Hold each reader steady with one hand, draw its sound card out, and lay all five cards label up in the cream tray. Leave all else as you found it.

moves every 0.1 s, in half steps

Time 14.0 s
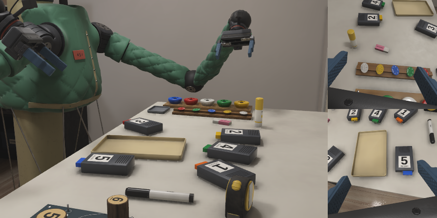C513 R438525472575567499502496400110e305566511 L568528591474559424409510539110e543571725

R500496503 L500496503
R512498499 L493498500498504494500
R532500497500500503500 L486500498500508486500
R571504489501502504500 L473506490498518470500
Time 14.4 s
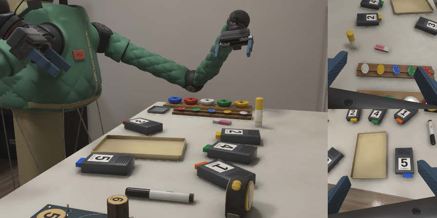C513 R442526471574567499502496400110e306564510 L566528590475561425411516542110e543571725

R614510481500504507500 L459512480498528448500
R638514477501504509500e554366428 L452516473498538438500
R634514482501504509500e556354434 L454514473501540438500
R629512485500504507500 L453512474501542438500
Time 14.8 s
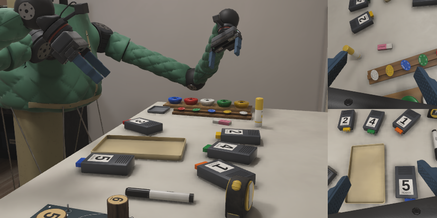C513 R469529466569572498500498400110e316540497 L557532584483569430439549563110e544568723

R622512485500504507500 L456512475502542440500
R614510488500504507500 L459512473503542442500
R612510490500504507500 L462514470506544442500
R613512494500504507500 L463514468507546441500
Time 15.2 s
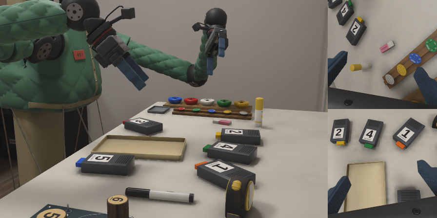C513 R493533463565576497497498400110e331510488 L549536578493576435486563576110e546563720

R616514494500504510500 L463514465510550437500
R616516499500504510500e642364493 L462514460513556435500
R622516503500506510500e656386500 L461516454518564429500
R621520508502506510500e662408508 L463518450522568426500
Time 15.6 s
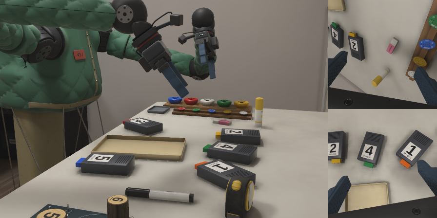C513 R518537462559581496494499400110e356483487 L541540569506582444546548575110e549553713

R617518513501504512500e664416517 L465518446524572427500
R603516518500504510474e650438522 L472516446528570432460
R595514524500506510500e644458524 L475514444533572433460
R588518528501506512500 L477516440538574432460
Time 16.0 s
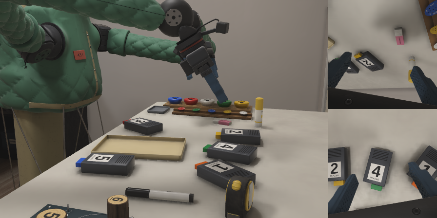C513 R539542465551586495491500400084e385468490 L536544557522586455590499543087e551537701

R579518533501504512500 L482514437540576435460e490410416
R574518539502504510500 L486514434543576436478
R561518542501506512500 L490512434547576438500
R553518548501506512500 L492514430552576439500
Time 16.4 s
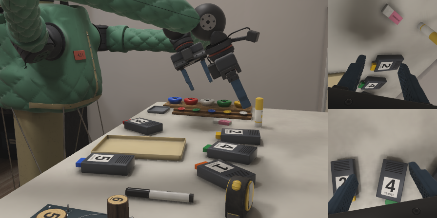C513 R554546472544590495488500401084e405464496 L534548543540585465587453484054e548518685

R545516554501506512500 L498512428556574441500
R535520561501504512500 L500514424559574441500e447422390
R525518563501504512500 L508512424561570445500e441430395
R517518569501504512500 L510512420565568447500e430442386
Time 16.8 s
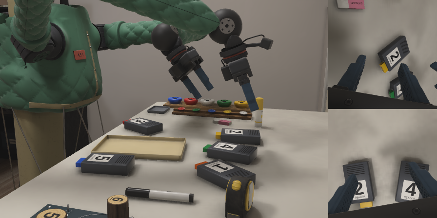C513 R561551484536593495484500401084e419460502 L535552526558577476540446426054e538500664

R509524572501506512500 L513518418569564449500e420460383
R501534575501506512500e553510519 L514526419569562452500e416476383
R493546573502504510500e548516516 L516540422567556456500e415498389
R489554564502502510500e544520513 L517546437555542464500e423520405
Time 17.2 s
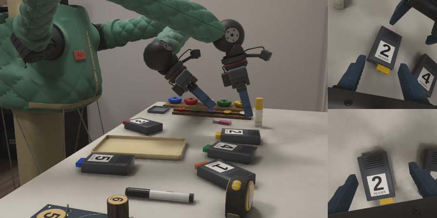C513 R561560498528596495481500402084e426458506 L538559510574565483492484402054e522492643

R491552546502502506500e540524508 L511550456539528475500
R493546532501502504500e534528503 L506544474523518484500
R496528515 L501530492510508493500
R497514507 L497518500
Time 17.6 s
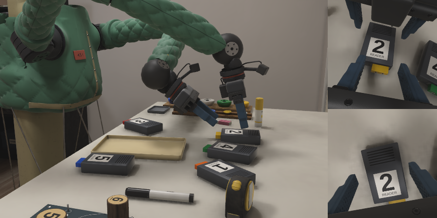C513 R560569504525597495480500402084e431459508 L540567505578560484480501402054e514495634

R497502502
hold
hold
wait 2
L500496503
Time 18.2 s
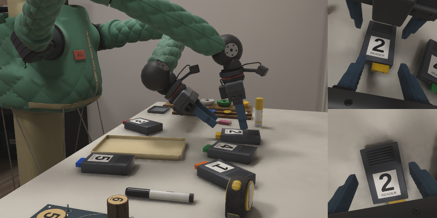C513 R560569503525597495480500402084e431460507 L540568505578560484480500402054e514496634

R499494506 L499494506
R499492506 L499492506
hold
hold
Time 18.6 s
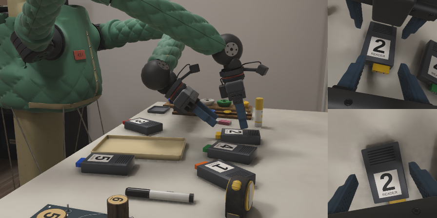C513 R560568504525597495480500402084e431459508 L540567505578560484480500402054e514495634

hold
R498506501 L501506502
R498518501 L503516500
R497534500 L507530500
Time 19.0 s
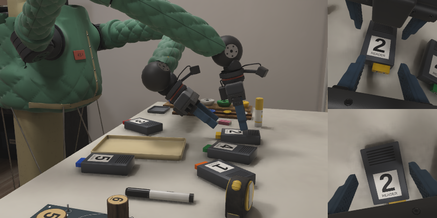C513 R560571504525597495480500402084e431460508 L540569505578560484480500402054e514497634

R499544498 L509538499
R499540498 L507536500
R500526500 L504522499
R500510503
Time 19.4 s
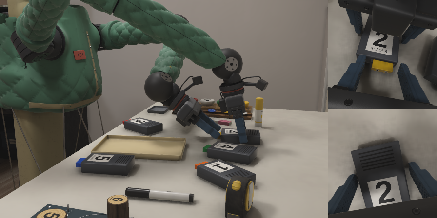C513 R560579503525597495480500402084e434464507 L542576504578560484480500402054e514502633

R498500504 L497500502
hold
R498494501500500500474 L498498504498500501468
hold
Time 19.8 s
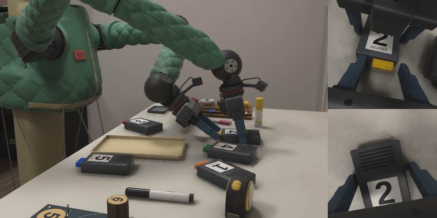C513 R560579503525597495480500402079e434464507 L542577504578560484480500402049e514502633

R500496503 L500496503500500500500
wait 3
L500496503
hold
L493496505
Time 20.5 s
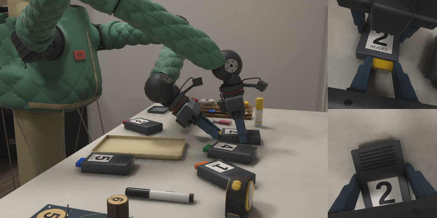C513 R560579503525597495480500402069e434464507 L542577504578560484480500402033e514502633

L485496506
L467496509
L450496513e487506485
L434496514e486502488
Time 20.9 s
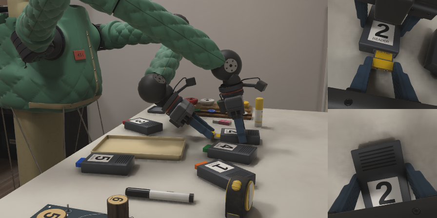C513 R559579503525597495479500402069e434464507 L536577505578560484480500402033e514501633

L428496516
L430496515e492524489
R501496502499498498515 L440494513e500540497
L461496510e499538496
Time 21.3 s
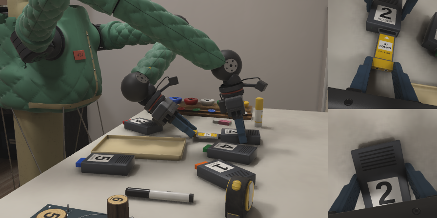C513 R560579503526597495480500402073e434464507 L523577508578560484480500402033e514502632

L476498507
L489496505
hold
hold
hold
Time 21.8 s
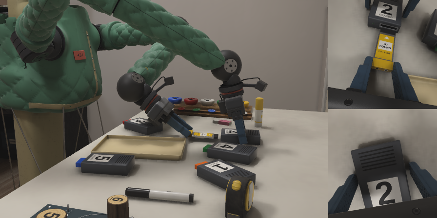C513 R560579503526596495480500402084e434464507 L521577508578560484480500402033e514503632

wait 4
L497496502
hold
hold
L498496501
hold
hold
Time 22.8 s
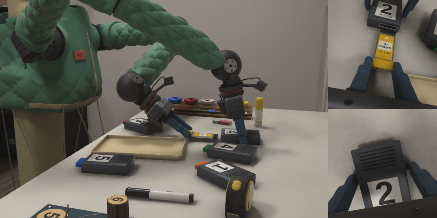C513 R560579503526596495480500402084e434464507 L521577508578560484480500402033e514503632

R500488503 L500488503
R500476503 L500480503
R497460500500502500500 L498466501500502500500
R493450493 L497456500500506500500
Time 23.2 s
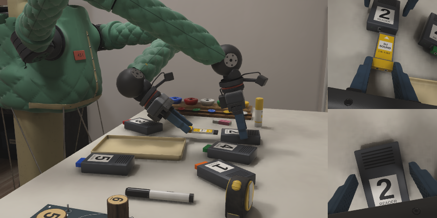C513 R560574502526596495480500402084e432462507 L521572508578560483479500402033e514502633

R485454472500508503500e491508491 L494458495500516500500
R477466446500516503500e488514486 L493470490500524500500
R465482415501524502500e482520481 L493484483500534500500
R456492399501530502500e481524479 L491494480498540501500
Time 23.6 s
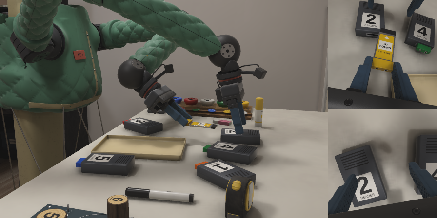C513 R554569489524597492468500405084e427460505 L520568505574560469461501408033e517497636

R450496391500532503500e482528478 L488496479498544501500
R455494402498528501500 L486496480498544501500
R468494430498520501500 L486496480500542500500
R479496456498514501500 L487496482500542500500
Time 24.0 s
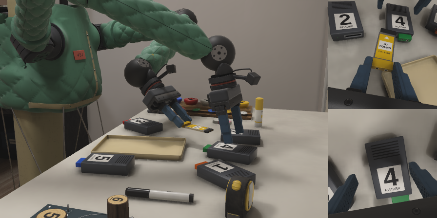C513 R546569471521597488452500413084e421462502 L517568500561561449436500423033e522496643

R492496481 L486496483499544498500
R497496495500502500500 L486498483498544501500
L485498482498544501500e515510518
L485496482498544501500e513510515
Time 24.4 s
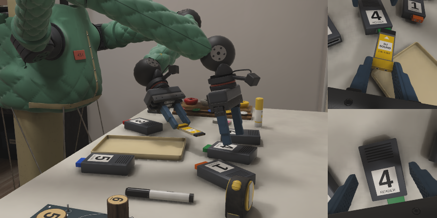C513 R546569470521597488450500413084e420462501 L514568496542560432415500447033e527496648

L483496483500544500500
R497496502 L484498484500542500500
L485496486500542500500
L484498487500544500500
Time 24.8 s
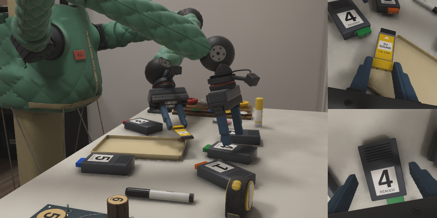C513 R546569470521597488450500413084e420462501 L511568492521561423403500474033e529495652

L482498485498544501500
L482498488498544501500
L483498490500538500500e482484481
L487496492500532500500e495522486
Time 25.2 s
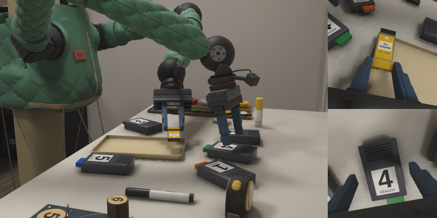C513 R546569470521597488450500413084e420462501 L508568489498561420400500503033e528489651

L487506495500526500500e507560493
L492520499498520501500e513582498
R500496503 L493530500498514501500
L495536503500506500500
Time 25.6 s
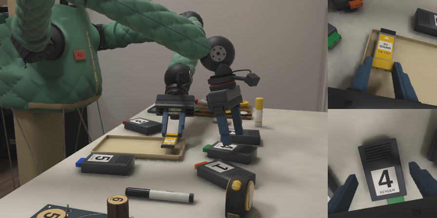C513 R546569469521597488450500413084e420462501 L507573488487560421401499516033e530498651

L495532503
L495522503
L495512503500500500510
L498502504500500500506
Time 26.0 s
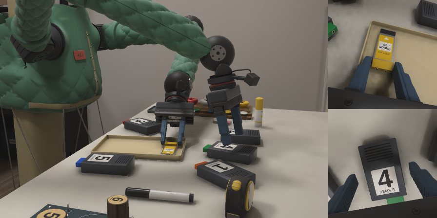C513 R546569469521597488450500413084e420462501 L506578488487561421401499516043e530503651

hold
hold
hold
hold
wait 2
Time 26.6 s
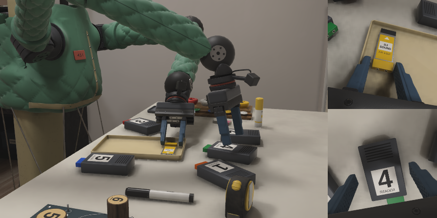C513 R546569469521597488450500413084e420462501 L507578488487561422401499516039e530503651

R501504502
R501516502
R503532500
R504542499
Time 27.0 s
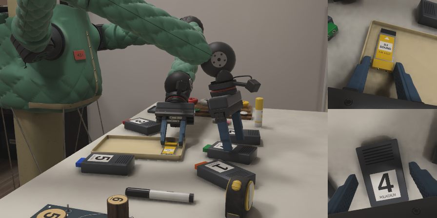C513 R546574469521597488450500413084e422464501 L507578488487561422401499516039e530503651

R504538499
R504524499
R500508500
hold
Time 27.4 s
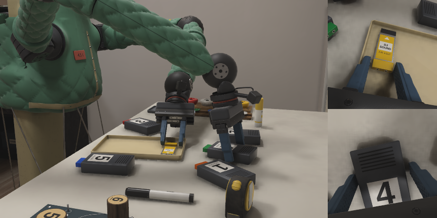C513 R547580468521597488450500413084e424467501 L507578488487561422401499516039e530503651

hold
R500494503500500500474
R500496503
hold
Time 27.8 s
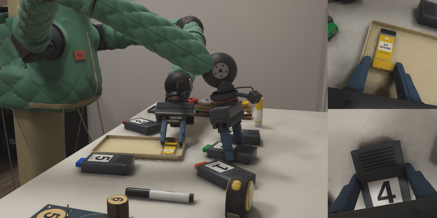C513 R547579469521597488450500413070e424467501 L507578488487561422401499516039e530503651

hold
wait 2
R500488503 L497486502
R500476503 L497472502e497508495
R497458502 L500452503499498498500
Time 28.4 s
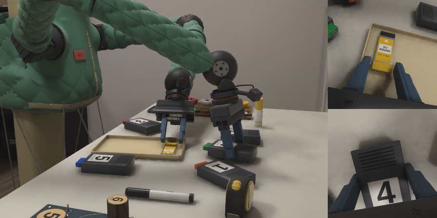C513 R547577468521597488450500413069e424466501 L507575488487561421401499516039e530501651

R497446502500504500500e506502501 L504436502499494498500
R496452501500514500500e511500505 L514438500500484500500
R496466501498524501500e521500509 L524450496500474500515e473450475
R493482497498534501500e530498515 L535466490500466500500e474476474
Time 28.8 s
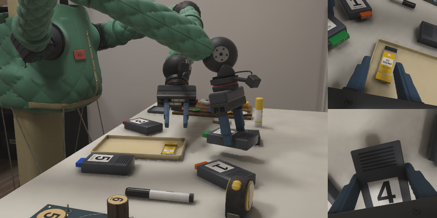C513 R546569468519597486440500420069e422462502 L511564487498560420400500503042e526488650

R492492496500540500500 L545478491500460500500e486512476
R494496495500540500500 L549482490499458498500
R493494497498538501500 L549478490499456498500
R494492499498528501500e527512508 L546478489499456498500
